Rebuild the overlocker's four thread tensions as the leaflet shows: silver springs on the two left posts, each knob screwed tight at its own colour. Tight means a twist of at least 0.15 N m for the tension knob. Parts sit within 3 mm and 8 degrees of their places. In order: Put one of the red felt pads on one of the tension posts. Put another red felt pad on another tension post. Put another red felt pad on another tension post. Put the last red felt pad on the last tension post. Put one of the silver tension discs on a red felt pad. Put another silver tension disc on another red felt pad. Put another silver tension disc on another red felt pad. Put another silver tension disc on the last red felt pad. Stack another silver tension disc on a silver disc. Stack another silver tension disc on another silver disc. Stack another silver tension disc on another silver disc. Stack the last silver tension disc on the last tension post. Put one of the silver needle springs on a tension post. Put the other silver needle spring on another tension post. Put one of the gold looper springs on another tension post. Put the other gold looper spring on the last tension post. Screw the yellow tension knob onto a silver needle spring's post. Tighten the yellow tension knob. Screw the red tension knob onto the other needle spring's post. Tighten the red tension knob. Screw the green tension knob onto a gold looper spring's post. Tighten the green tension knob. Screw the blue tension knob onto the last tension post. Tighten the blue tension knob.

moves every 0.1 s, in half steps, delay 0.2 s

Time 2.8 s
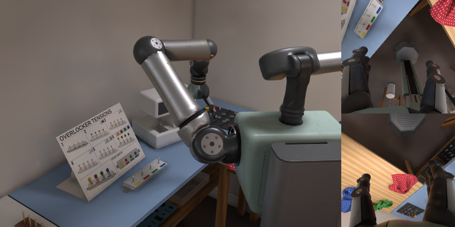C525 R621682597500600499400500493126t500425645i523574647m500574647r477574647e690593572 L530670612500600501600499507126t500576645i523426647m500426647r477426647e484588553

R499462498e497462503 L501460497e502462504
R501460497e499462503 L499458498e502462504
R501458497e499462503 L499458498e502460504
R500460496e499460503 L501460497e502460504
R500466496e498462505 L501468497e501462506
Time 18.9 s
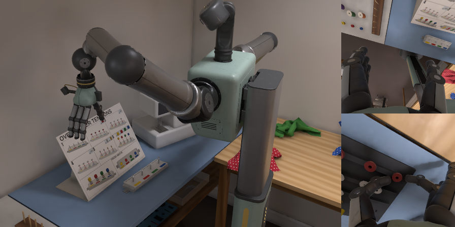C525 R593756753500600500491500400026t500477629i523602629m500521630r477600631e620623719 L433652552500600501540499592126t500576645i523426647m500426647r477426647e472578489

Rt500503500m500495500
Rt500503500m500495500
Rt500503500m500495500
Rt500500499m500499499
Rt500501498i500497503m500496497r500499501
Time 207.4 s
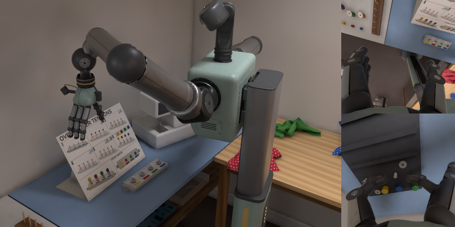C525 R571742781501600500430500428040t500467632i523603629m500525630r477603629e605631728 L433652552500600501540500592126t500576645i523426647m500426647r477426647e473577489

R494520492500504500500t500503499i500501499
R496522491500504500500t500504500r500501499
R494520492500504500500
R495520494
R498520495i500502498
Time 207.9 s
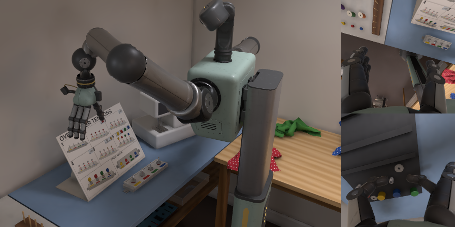C525 R569748779500600500428500431037t500471629i523601630m500525631r477602630e602632729 L433652552500600501540499592126t500576645i523426647m500426647r477426647e473577489

R498516496
R498508496
Rr500502498
hold
hold
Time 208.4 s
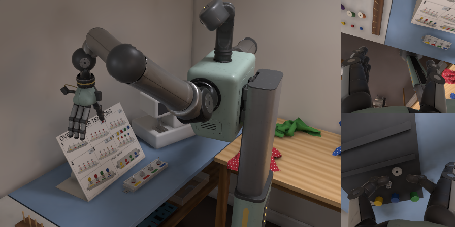C525 R568753779501600500427500431035t500473629i523601631m500525631r477601630e600633730 L433652552500600501540500592126t500576645i523426647m500426647r477426647e473577489

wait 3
R502508499
R502518499
R502522499
R502520499
R501514497
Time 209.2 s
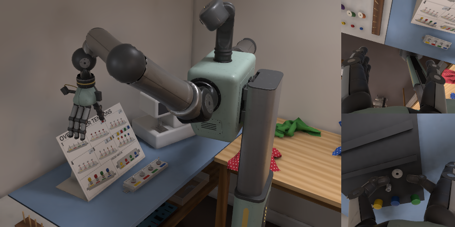C525 R568756779501600499427500431035t500473629i523601631m500525631r477601631e597634731 L433652552500600501540499592126t500576645i523426647m500426647r477426647e473577489

R501508497
R501504497
hold
hold
R501500497500502500500m500501500
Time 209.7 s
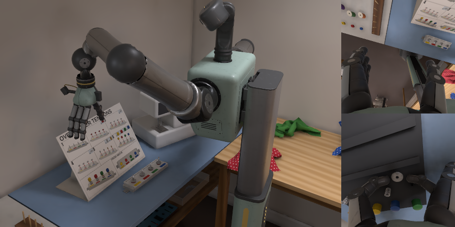C525 R568758779500600500427500432034t500473629i523601631m500525630r477601631e596635731 L433652552500600501540499592126t500576645i523426647m500426647r477426647e473577489

hold
hold
Rt500501500i500502498m500499501r500502498
Rt500505500m500496500
hold
Rm500495500
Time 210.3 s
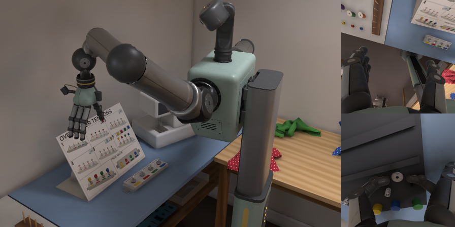C525 R568759779500600500427500432034t500473629i523601631m500525630r477601631e596635731 L433652552500600501540499592126t500576645i523426647m500426647r477426647e473577489

Rt500503500m500495500
hold
Rt500502500m500496500
Rt500503500m500496500
Rt500503500m500496500
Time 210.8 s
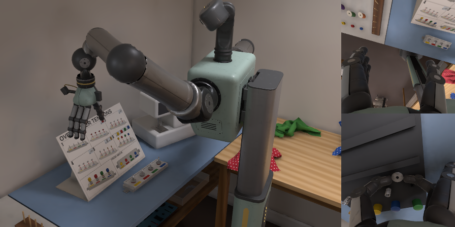C525 R568759779500600500427500432022t500478629i523601631m500518630r477600631e596635731 L433652552500600501540499592126t500576645i523426647m500426647r477426647e473577489

Rt500504500m500496500
Rt500499500i500502498m500499500r500502498
Rt500502499i500500499m500496498r500500499
Rt500502498i500497503m500495497r500497503
R501496497t500504499i500495504m500495498r500495504
R501490497i500495504r500495504
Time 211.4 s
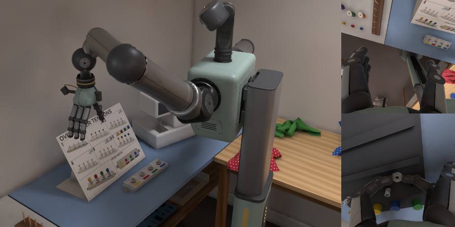C525 R568759779500600500427500432018t500480629i523599633m500515630r477599633e596635731 L433652552500600501540499592126t500576645i523426647m500426647r477426647e473577489

R502474499i500496503r500496503
R502454499500498500500i500496503r500496503
R500424496500492500500
R501402487500488500500
R499402454500482500500
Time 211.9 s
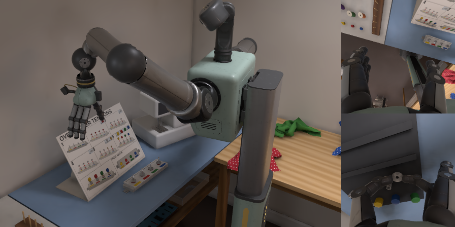C525 R568749779500600500428500430018t500480629i523592638m500515630r477592638e602632729 L433652552500600501540500592126t500576645i523426647m500426647r477426647e473577489

R499420419500480500500
R497444396500478500500
R496464383500478500500e561484460
R493478376500478500500e551488462
R488490376498478501500e537490470
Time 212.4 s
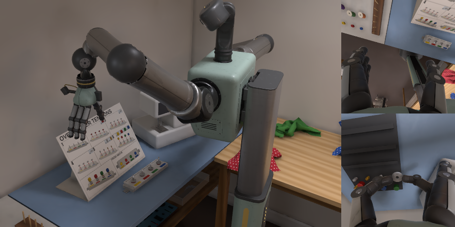C525 R567731761500600500441500419018t500480629i523591638m500515630r477591638e617626721 L433652552500600501540500592126t500576645i523426647m500426647r477426647e473577489

R479496376497478499500e519498483
R466498381497478499500
R450498389498478501500
R432498401498480501500
R420500409498478501500
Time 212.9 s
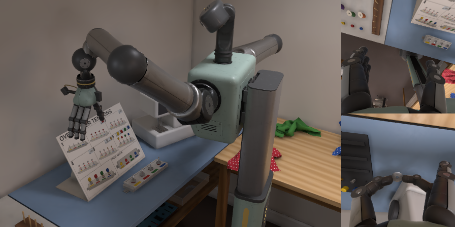C525 R561729728501600500459501409018t500480629i523591638m500515630r477591638e625624715 L433652552500600501540499592126t500576645i523426647m500426647r477426647e474578490

R412500417500478500500
R408498418500478500500
R408498418497478499500e367534555
R410498418498480501500e358528544
R413500414498480501500e347526530
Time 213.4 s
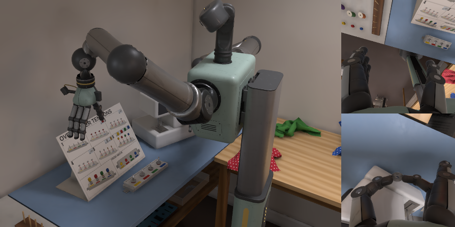C525 R538729704500600500479500402018t500480629i523591638m500515630r477591638e604631729 L433653552500600501540500592126t500576645i523426647m500426647r477426647e474578490

R416498411500478500500e337518518
R419498403500478500500e321496502
R425498402500478500500e319470483
R428498403500478500500e323456461
R429500400498478501500e331460442
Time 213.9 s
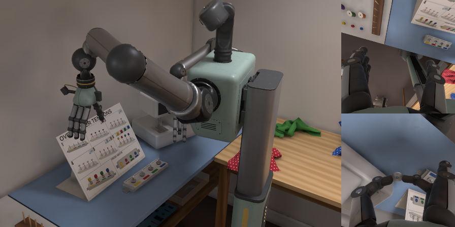C525 R514729680501600500499500400018t500480629i523591638m500515630r477591638e560635735 L433653552500600501540500592126t500576645i523426647m500426647r477426647e473577489

R432504401498478501500e354482430
R431512404498478501500e373504423
R433522405498478501500
R439530413499480503500
R447532427499482503500
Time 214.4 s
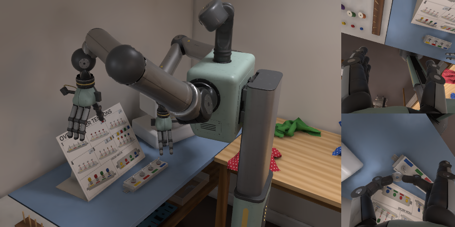C525 R494731653501600500520500402018t500480629i523591638m500515630r477591638e517628719 L433653551500600501540499592126t500576645i523426647m500426647r477426647e474578489

R459534444498486501500
R473534460500492500500
R487530480501496502500
R498522495
R503512501
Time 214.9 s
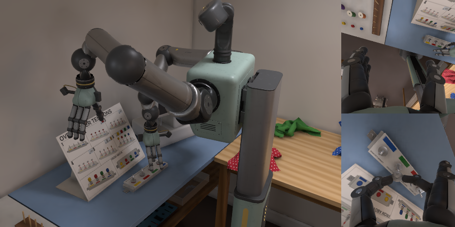C525 R482741637501600500532500405018t500480629i523591638m500515630r477591638e499636701 L433653551500600501540499592126t500576645i523426647m500426647r477426647e474578489

R503504503
hold
R503498501
hold
hold
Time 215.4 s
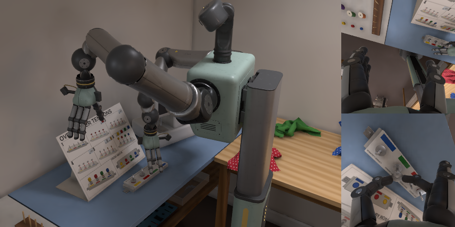C525 R482743637500600500533500405018t500480629i523591638m500515630r477591638e499639700 L433653551500600501540499592126t500576645i523426647m500426647r477426647e474578489

R503498503
hold
R503500503
hold
hold
hold
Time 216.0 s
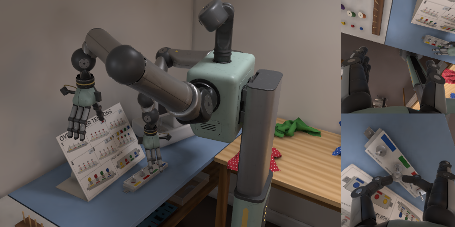C525 R482743637500600500533500405018t500480629i523591638m500515630r477591638e499639700 L433653551500600501540499592126t500576645i523426647m500426647r477426647e474578489

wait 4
R504502500
R504504500
R503504501
R503504501
R503504501
R502504499
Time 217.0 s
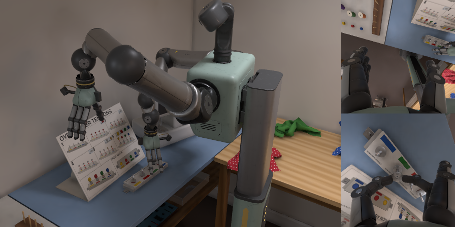C525 R482744637500600500533500405018t500480629i523591638m500515630r477591638e499640700 L433653551500600501540499592126t500576645i523426647m500426647r477426647e474578489

R502506499
R503506501
R503508501
R503508501
R503508501
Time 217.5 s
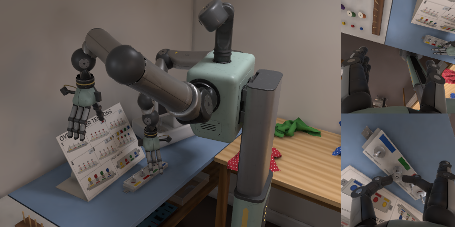C525 R482746637500600500533500405018t500480629i523591638m500515630r477591638e499641700 L433653551500600501540499592126t500576645i523426647m500426647r477426647e474578489

R503508501
R503508501e498500496
R503508501
R503508501
R503508501
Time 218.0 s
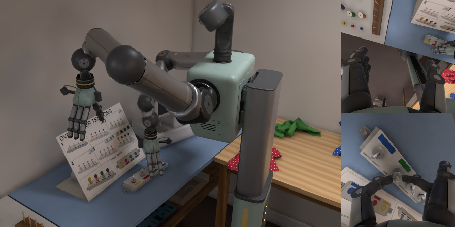C525 R482749637500600500533500405018t500480629i523591638m500515630r477591638e499642699 L433653551500600501540499592126t500576645i523426647m500426647r477426647e474577489

R503508501
R503508501
R503508501
R503506501
R503506501
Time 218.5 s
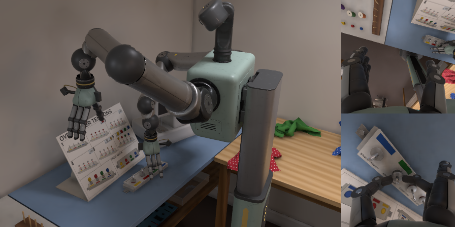C525 R482751637500600500533500405018t500480629i523591638m500515630r477591638e499644699 L433653551500600501540499592126t500576645i523426647m500426647r477426647e473577489

hold
hold
hold
Rt500502499m500497499
Rt500501500m500499500
R503498501t500499500m500501500
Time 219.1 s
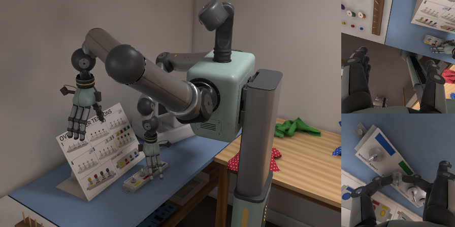C525 R482752637500600500533500405018t500480629i523591638m500515630r477591638e499644698 L433653551500600501540499592126t500576645i523426647m500426647r477426647e473577489

hold
Rt500498500m500502500
Rt500496500i500505497m500505500r500505497
Rt500493500i500507494m500508500r500507495
Ri500506495m500508500r500509493
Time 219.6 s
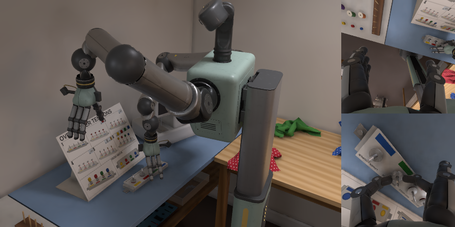C525 R482752637500600500533500405021t500478629i523592638m500517631r477592638e499644699 L433653551500600501540499592126t500576645i523426647m500426647r477426647e473577489

Rr500507494
hold
Rt500499500i500505496r500503497
Rr500503497
Rr500504496
Ri500504497r500504496
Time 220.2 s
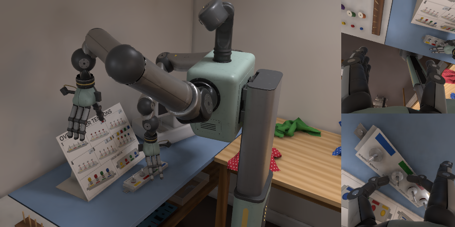C525 R482752637500600500533500405035t500473629i523595636m500525631r477600632e499644699 L433653551500600501540499592126t500576645i523426647m500426647r477426647e473577489

R503488501i500504496r500503498
R503470501i500504496
R509446509r500503497
R521422523
R537420547e535436552
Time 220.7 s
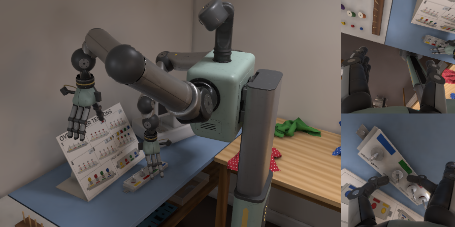C525 R482749637500600500532500405035t500472629i523600631m500525631r477601631e499642699 L433653551500600501540499592126t500576645i523426647m500426647r477426647e473577489

R555436574500498500500e561444573
R569456590
R574468596
R575480598
R575488598
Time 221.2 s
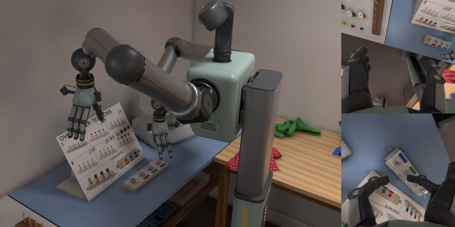C525 R493732652499600500533500406035t500472629i523602629m500525631r477603629e512629715 L433652551500600501540499592126t500576645i523426647m500426647r477426647e473577489

R574496596e636492557
R575498598502498499500
R577498597
R581500593
R584500589
